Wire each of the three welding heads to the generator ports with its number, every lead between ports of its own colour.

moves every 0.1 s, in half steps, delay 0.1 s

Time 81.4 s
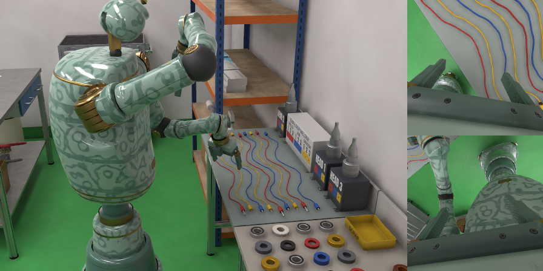C523 R481607614480594526483523404110e501568528 L527703659522593530580500441110e459672682

R439464554536518550500
R439446550538520559500
R445428543538522568500
R455410532536524578500
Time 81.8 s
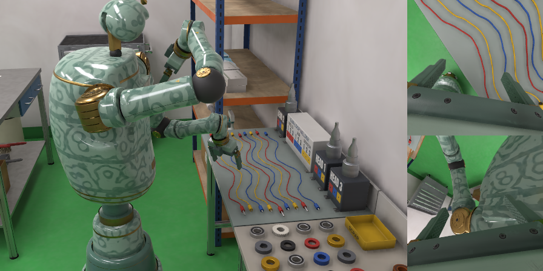C523 R469599625454572552461536416110e506584528 L527703659522593530580500441110e458672682

R467390519535522590500
R486372502533520606500
R513358481531516620500e489622494
R547358459526508629500e479618492
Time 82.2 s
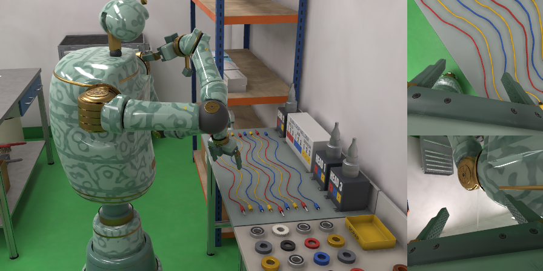C523 R462576629434518573429517432110e508607528 L527703659522593530580500441110e458672682

R583370440524500639500e470616492
R615394430521492642500
R646426420520484645500
R668466416521478647500
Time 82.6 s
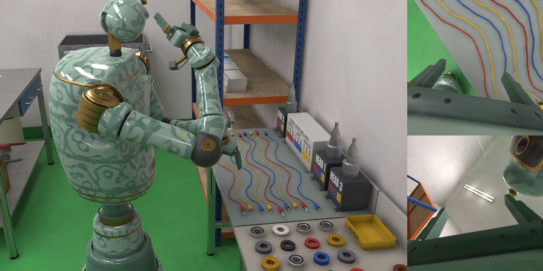C523 R478549617454448572441458431110e502630526 L527703659522593530580500440110e459672682

R679512416524474648500
R683558418526470649500
R673604425529468645500
R653646434532470642500
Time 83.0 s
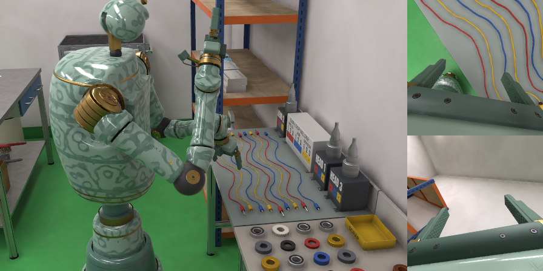C523 R515550599518421558516444419110e490650524 L527703658522593530580500440110e459672682

R625680442535472638500
R596702450534480632500e413564498
R565714450531488625500
R540720442527500617500
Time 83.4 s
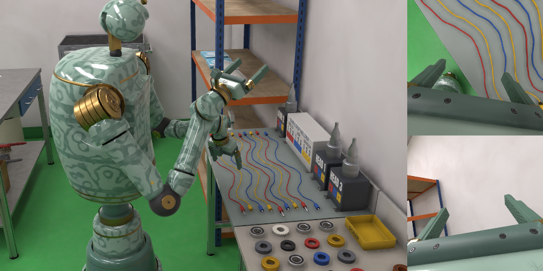C523 R543586587573456553562509422110e472666523 L527703659522593530580500441110e459672682

R519718432521510609500e423536496
R504708417515522601500e434526491
R490698401509532592500e439518491
R475686388503540582500e444514493
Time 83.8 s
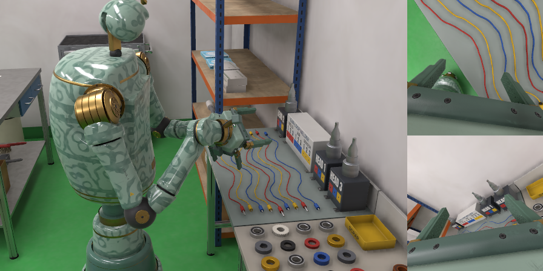C523 R549632572588515545527562427110e455674521 L527703659522593530580500440110e459672682

R461670377497546576500e448512493
R446656368492550570500e453508493
R436634369489550562500e457506493
R426616371486550557500e462504493
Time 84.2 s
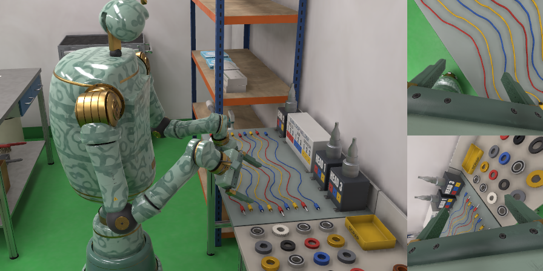C523 R542669547576562519467562429110e443676518 L527703658522593530580500441110e458672682

R418598379486548551500e464502494
R416578389483544545500e467502495
R416564398483540541500e472500497
R422550411483536534500e475500498
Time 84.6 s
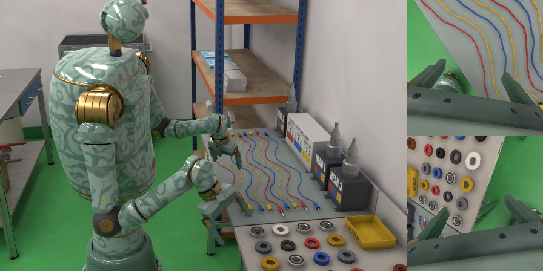C523 R525692521548587491425536444110e434677517 L527703658522593530580500441110e459672682

R427538421483532530500e477500497
R433526432485528525500e481500498
R445516446487522519500e484500499
R454512457488518517500e488500499
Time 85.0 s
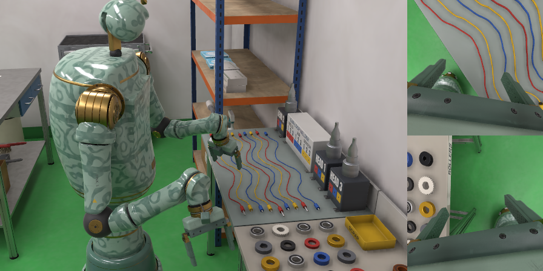C523 R508701504523593473408512462110e428677515 L527703659522593530580500441110e459672682

R466508469490514511500e493498499
R479504479493508508500e496500500
R488502488497504503500e498500501
R496500495e501500502
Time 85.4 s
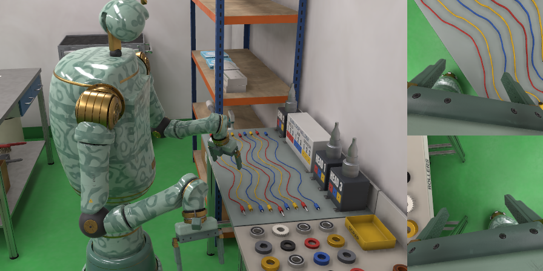C523 R501703497512593464404501471110e426677515 L527703658522593530580500441110e459672682

Re503500501
hold
hold
hold
B503503502
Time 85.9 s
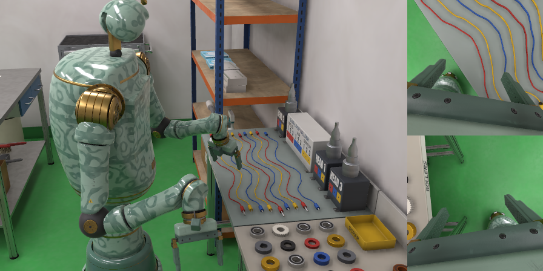C523 R500703496511593464404500472110e426677515 L527703659522593530580500441110e458672682

B506507506
B510511509
B514514512
B518517514
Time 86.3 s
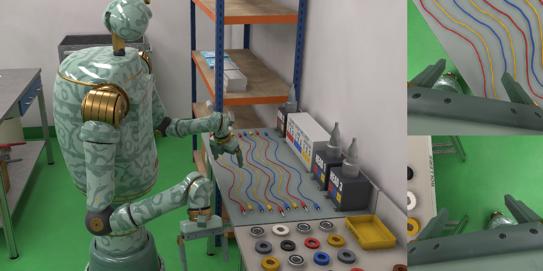C523 R505703501512593465405500470110e429677518 L529703664521593531582500442110e460672685

B520521517
B523524520
B526527523
B528530525
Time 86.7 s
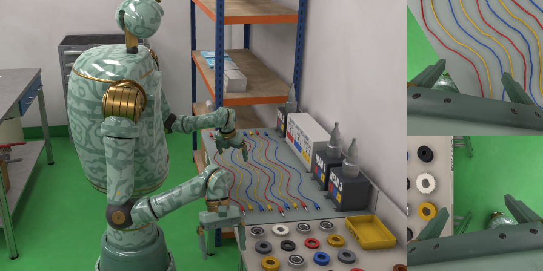C523 R520703514514593465407501465110e442677526 L535703678520593532585500447110e464672695

B530532526
B532534527
B533535528
B533536529
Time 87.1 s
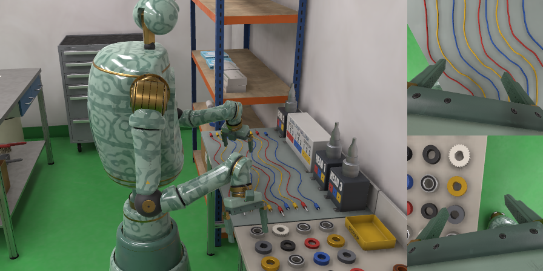C523 R540703536516593466410500457110e461677541 L542703700517593533588500453110e470672710

B534537530
B534536530
B534535529
B533535529
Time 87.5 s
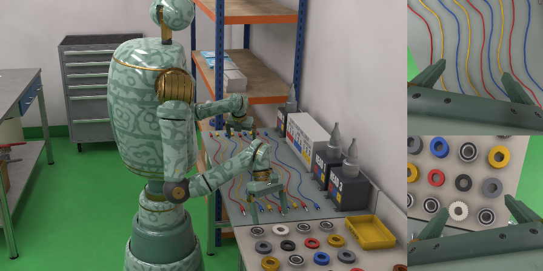C523 R560703561519593468414500449110e481677559 L548703725514593535592500462110e475672729

B531534527
B530532526
B528529524
R499500498500500500500 B526527522
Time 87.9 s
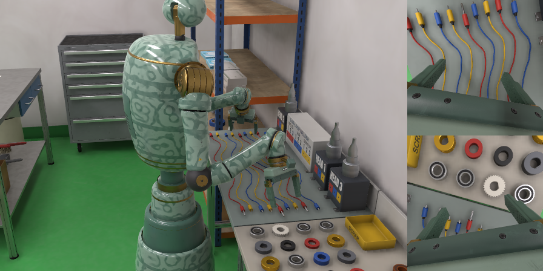C523 R577703587522593469418500443110e498677578 L551703749511593535595500469110e478672747

B523524520
B520521517
B517518515
B513514511
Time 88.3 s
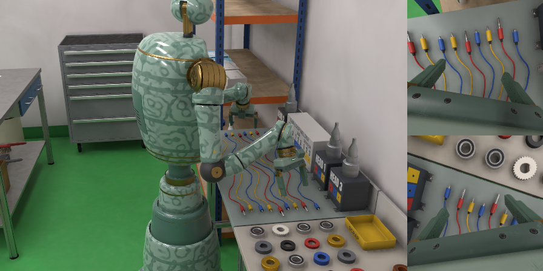C523 R587703605523593471421500438110e510677593 L552703765509593536597500475110e480672760

B510510508
B506506505
hold
hold
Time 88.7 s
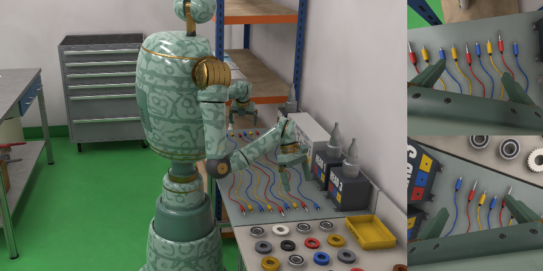C523 R591703612524593471423500436110e515677600 L553703772508593536597500477110e480672766

hold
hold
hold
hold
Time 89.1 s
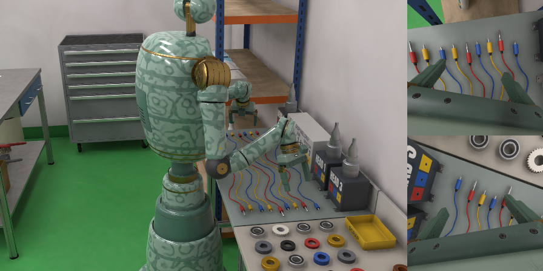C523 R591703612524593471423500436110e515677600 L553703771508593536597500477110e480672766

hold
R504502498500504500493 L505502502500494500496
R509504500500508500475 L513504505500484500485
R515506500500514500500 L523508507500474500500
R522508499500520500477 L531510510500466500490
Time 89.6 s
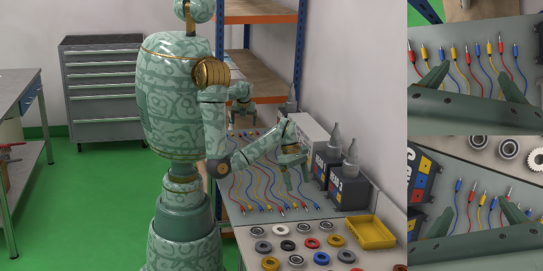C523 R592704611523593471421500439085e516677601 L554704772506593537598500482095e482673764

R525510497500524500500 L536510512502462499500
R530512497499526498480 L536510512502462499490e554500455
R530514497499528498500 L536510512502462499500e555498446
R530514497500526500486 L535512508502462499493e557492447
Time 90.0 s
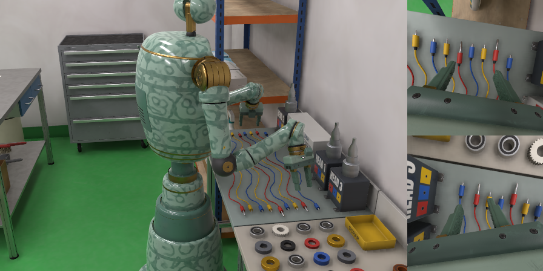C523 R597706611518593467412500453042e522678607 L561706775496593537600500509075e493673756

R530516497500526500500 L535514510502462499500e559486455
R530520497499526498494 L534516513502462499497e558480464
R527522496499526498500 L534520513501462497500e560476472
R523522498499522498500 L534522511501464497500e557472480
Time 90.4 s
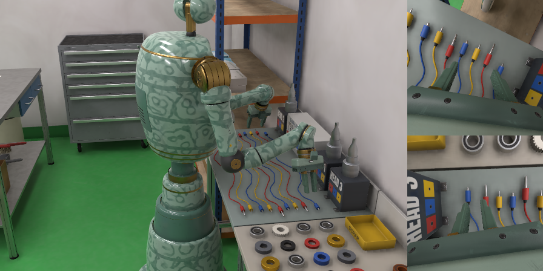C523 R603710611511593464404500471022e529677613 L569710777485593535593501537065e506670746

R517518499500516500500 L526520508502472499500e546474490
R510512498500510500500 L518516505502480499500e531480497
R504506498500506500500 L508508503
hold
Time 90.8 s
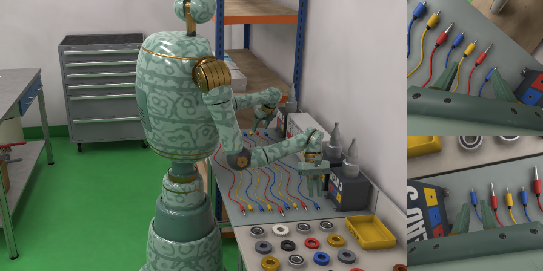C523 R608714610506593463401500484022e534676614 L574714779478593531582500557065e516665744

L501498502499500498500
hold
hold
L503500501500506500494
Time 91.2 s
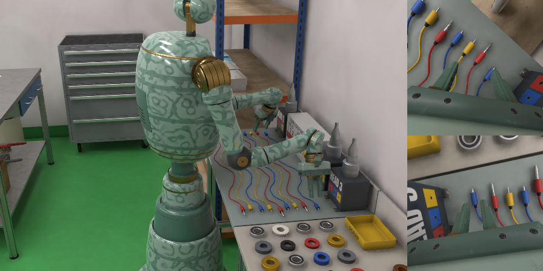C523 R608714610505593463401500485022e535676615 L575714779479593530582500558065e517664744

L507500501500514500484
L513502500500522500500
L518502501500526500489
L521500502500530500500
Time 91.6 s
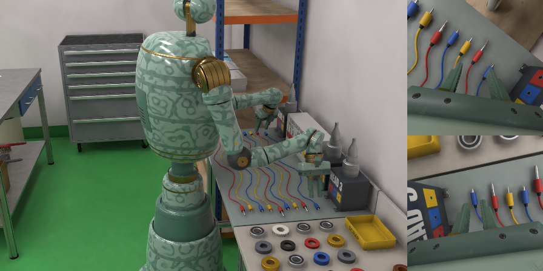C523 R608714610505593463401500485022e535676615 L577715780482593532587500550049e516665745

L521500503500530500489
L521502502500530500500
L519502502500530500495
L516500501500524500500
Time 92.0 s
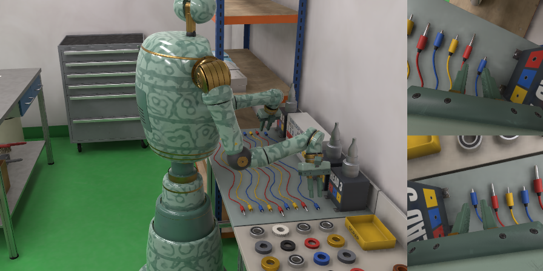C523 R608714610505593463401500485022e535676615 L581715780489593536596500529027e516664748

L512500501500516500500
L504500500500508500500
L500500500
hold
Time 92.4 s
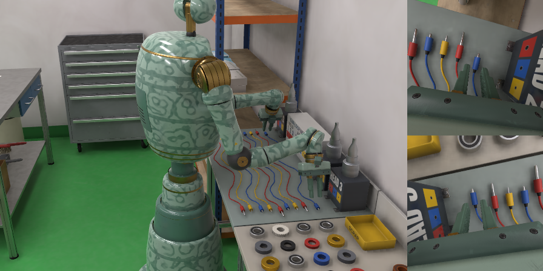C523 R608714610505593463401500485022e535676615 L584715780493592538599500517022e516664750

hold
R502512495 L501510506499502498500
R504526489500502500500 L499522512497504499500
R503532488499504498500 L500528513
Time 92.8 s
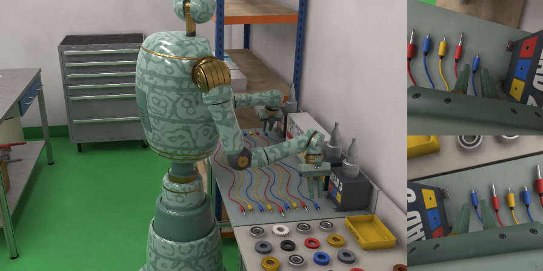C523 R608716610505593463401500485022e535676614 L584717781494593537599500516022e515664751

R503534488 L501528511499502498500
R500530491502502499500e503496477 L499526507
R499522494 L497522503
R499512498 L499512503
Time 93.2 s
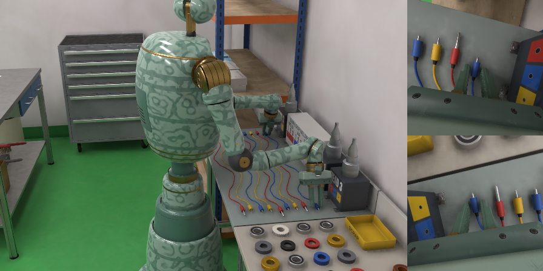C523 R609723607505593463401500488022e535675610 L584723783495593537599500514022e515663753

R499508498
R499508498499500503478 L499506503501500502478
hold
hold
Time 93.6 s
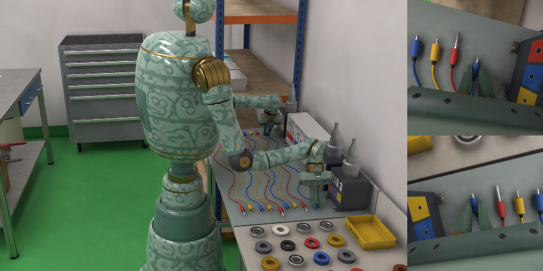C523 R609723607505593463401501487012e536675609 L584723783496593537599499514012e515663753

hold
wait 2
R496490502501496502500 L498490496501504502500e494502505
R494470507501492502500 L498470490501508502500
R492446517500482500500 L499446478500518500500
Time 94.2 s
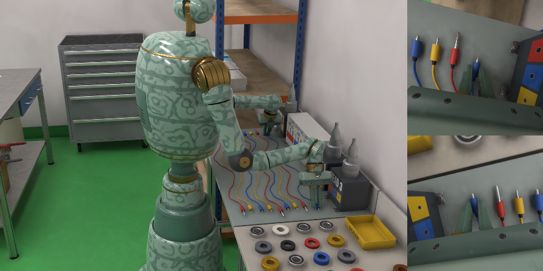C523 R609723608505593463401500486012e535675609 L584723783496593537599500513012e515664754

R486438526500472500500 L497438464498528501500
R482450532500466500500 L495448456500534500500
R482466532498464501500e478504490 L494466454500536500500
R483476534498462501500 L494476452500536500500
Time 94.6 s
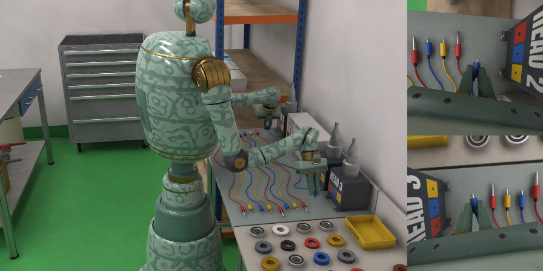C523 R606711612513593465405501468012e531676611 L584711776503593537600499494012e510667751

R485478533501462502500 L494476452498536501500
R486480533501464502500 L496478453498536501500e480510500
R489482534500464500500 L501480453500538500500
R492486535500464500500 L503486454500538500500
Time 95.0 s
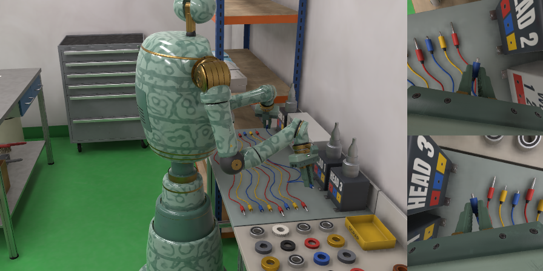C523 R603706620522593469418500443012e527677608 L582706766513593535595499467012e505670749

R496488535501464502500 L507488457500536500500
R501490535501464502500e508492474 L510490456498536501500
R503494536500464500500e513490470 L513494457498536501500
R505498535500462500500 L517496455500538500500
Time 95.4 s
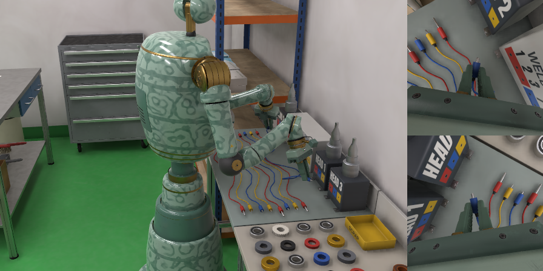C523 R602704627529593476436500423012e527676604 L584703756522593531582500443012e503671750

R508498536503462501500 L519498456500538500500
R508498536503464501500 L520498458500536500500
R510500535500464500500 L520500458499536498500e512492517
R512502536500464500500 L522500457499536498500e514490516
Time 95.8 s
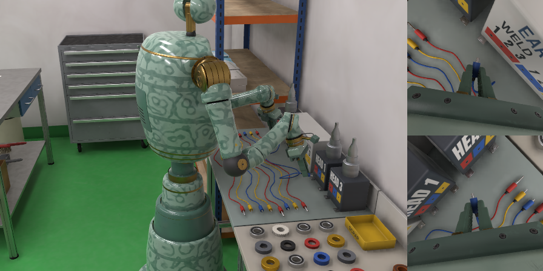C523 R604703635534593485459500409012e531674599 L588703747529593524563500422012e504670752

R510502537501464502500 L519500456498536501500e516490510
R510502535501464502500 L520500458498536501500
R512502536502464499500 L522502457500538500500
R514506535502464499500 L526504460499536498500
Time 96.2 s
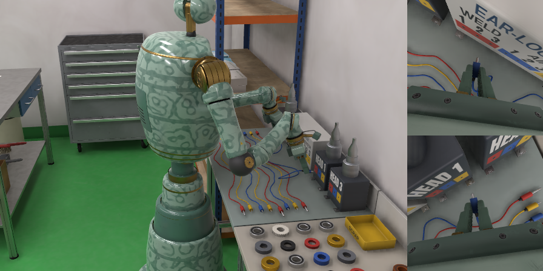C523 R606704643537593494485500401012e536672597 L593703737534593515540500408012e508668754

R515508533500466500500 L525510462497534499500
R513508525501474502500 L520508471498526501500
R511506519503482501500 L514506478500518500500
L508502488
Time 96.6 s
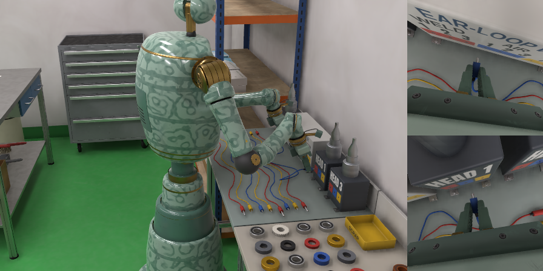C523 R609705650537593503509500400012e540670596 L598705730537593506517500401012e512665754

R501500502
hold
hold
R503512501 L502514499
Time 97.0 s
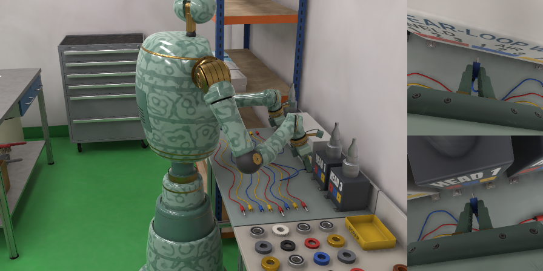C523 R610706651537593505513501401012e541669595 L599705728538593505513500401012e513665754

R505524502498500501500 L505528497
R511526504 L512532497
R516522506 L517526499500498500500
R520512504 L519514502
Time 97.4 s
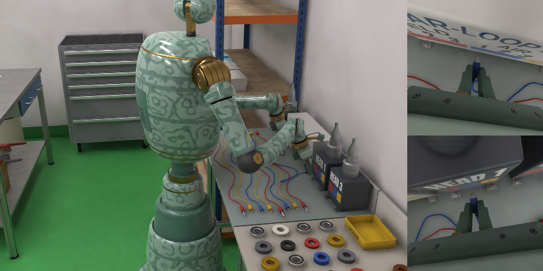C523 R612710652537593504513500401012e542669596 L601711728537593505513500401012e514665753

R521502503 L521502503
R523498503499500498500 L521498503
R522498501 L521496503
R521496502501502497500 L521496503
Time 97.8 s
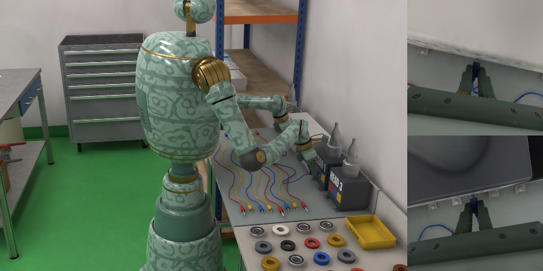C523 R616711653537593504513499401012e544669599 L605712728537593505514500401012e517663751

R525496502502502495500 L524496504502500495500
R529496502501500493500 L524496504
R527496501500500491500 L521496503501500493500
R525496502e509492496 L522496505
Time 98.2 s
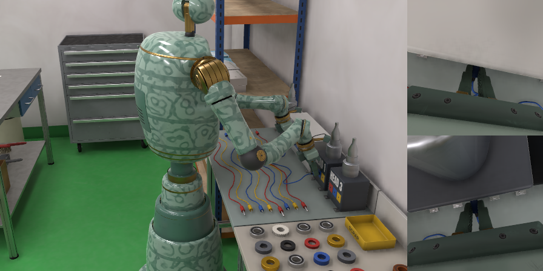C523 R618711653537593505513500401012e546668600 L607712728537593505514500401012e520661750

hold
hold
hold
R512498501501500497500 L510498502500500496500
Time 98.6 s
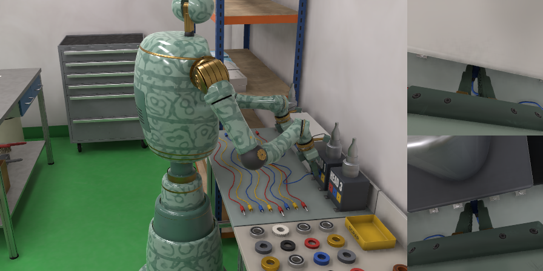C523 R618711653538592504513499401012e547668600 L607712728537593505514500401012e520661750

R500498500500500500500 L501498502500500500500
R496500500 L498500501
L496500500
hold
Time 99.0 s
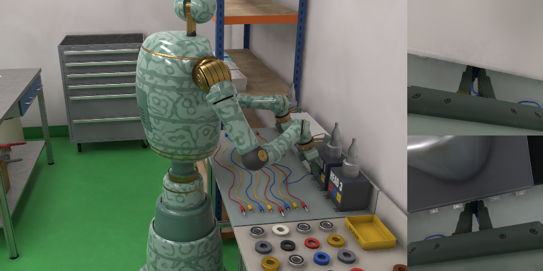C523 R618711653538592504512499401012e546668599 L607712728537593505514500401012e519661751

hold
L498500501
R498500501501500502510 L500500500500500500510
hold
hold
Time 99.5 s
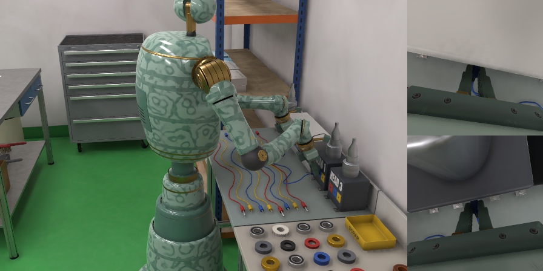C523 R618712653538593504512500401021e546668599 L607712728537593505514500401012e519661751

hold
hold
hold
R499496498 L498496501
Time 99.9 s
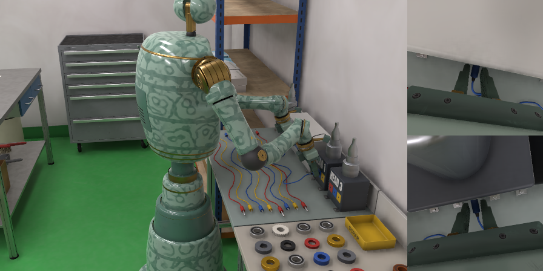C523 R618712653537593504512500401022e546668599 L607712728537593505514500401022e519662751

R493482499 L491480500
R485466496500502500500 L483466501500496500500
R472460487500514500500 L469460514500484500500
R464464475499528498500 L458464528500472500500e472516515
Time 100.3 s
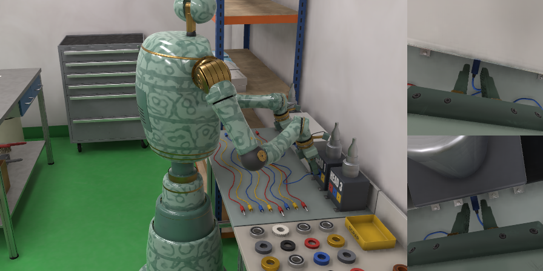C523 R616708653537593504512500401022e545668598 L605708729537593506515500401022e517662751

R463472471499534498500 L454474539500466500500e468518512
R465482468500536500500 L454482543501462502500
R467488467498538501500 L456488544501462502500
R471492465498538501500 L462492542502462499500
